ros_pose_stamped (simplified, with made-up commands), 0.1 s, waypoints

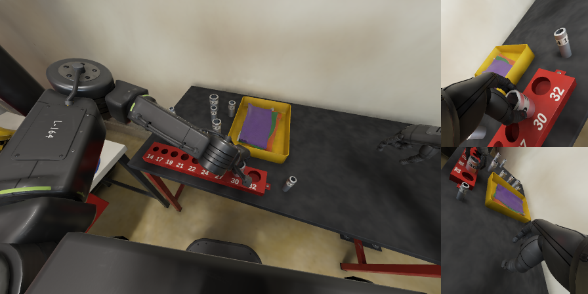R 419 -420 177, 10 -10 -99, 70 71 0, 25, tips 12 13 105, 13 66 105, 5 37 62, -8 34 56, -18 33 50. L 388 -18 69, 2 1 -100, -87 49 -1, 33, tips 13 -16 104, 20 -62 105, 6 -63 105, -8 -36 47, -18 -35 43. Base. Head 8 52. Camera 127 9 504, 61 9 -79, 14 -99 0
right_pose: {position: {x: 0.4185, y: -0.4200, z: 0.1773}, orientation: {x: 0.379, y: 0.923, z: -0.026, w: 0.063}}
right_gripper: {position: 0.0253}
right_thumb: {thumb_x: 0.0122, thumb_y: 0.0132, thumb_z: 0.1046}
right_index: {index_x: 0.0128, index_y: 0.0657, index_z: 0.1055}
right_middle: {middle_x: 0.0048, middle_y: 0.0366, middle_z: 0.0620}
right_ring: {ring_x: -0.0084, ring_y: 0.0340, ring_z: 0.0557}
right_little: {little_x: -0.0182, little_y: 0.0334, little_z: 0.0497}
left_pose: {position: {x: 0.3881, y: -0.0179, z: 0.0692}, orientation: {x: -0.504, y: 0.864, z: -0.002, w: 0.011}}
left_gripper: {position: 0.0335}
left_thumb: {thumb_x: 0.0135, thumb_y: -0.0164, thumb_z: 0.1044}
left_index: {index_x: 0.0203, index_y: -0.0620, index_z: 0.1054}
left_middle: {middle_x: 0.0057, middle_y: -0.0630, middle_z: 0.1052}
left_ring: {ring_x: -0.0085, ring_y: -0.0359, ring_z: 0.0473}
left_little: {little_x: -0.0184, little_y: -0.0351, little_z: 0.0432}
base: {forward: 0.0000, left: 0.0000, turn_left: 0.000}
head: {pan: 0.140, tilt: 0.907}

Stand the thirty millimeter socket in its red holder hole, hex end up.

right_pose: {position: {x: 0.4182, y: -0.4200, z: 0.1778}, orientation: {x: 0.377, y: 0.923, z: -0.024, w: 0.065}}
right_gripper: {position: 0.0251}
right_thumb: {thumb_x: 0.0123, thumb_y: 0.0137, thumb_z: 0.1046}
right_index: {index_x: 0.0128, index_y: 0.0654, index_z: 0.1055}
right_middle: {middle_x: 0.0048, middle_y: 0.0367, middle_z: 0.0620}
right_ring: {ring_x: -0.0084, ring_y: 0.0339, ring_z: 0.0551}
right_little: {little_x: -0.0180, little_y: 0.0334, little_z: 0.0498}
left_pose: {position: {x: 0.3880, y: -0.0179, z: 0.0686}, orientation: {x: -0.504, y: 0.864, z: -0.001, w: 0.005}}
left_gripper: {position: 0.0396}
left_thumb: {thumb_x: 0.0133, thumb_y: -0.0129, thumb_z: 0.1046}
left_index: {index_x: 0.0206, index_y: -0.0655, index_z: 0.1055}
left_middle: {middle_x: 0.0055, middle_y: -0.0666, middle_z: 0.1056}
left_ring: {ring_x: -0.0087, ring_y: -0.0362, ring_z: 0.0472}
left_little: {little_x: -0.0181, little_y: -0.0351, little_z: 0.0432}
base: {forward: 0.0000, left: 0.0001, turn_left: 0.000}
head: {pan: 0.141, tilt: 0.907}
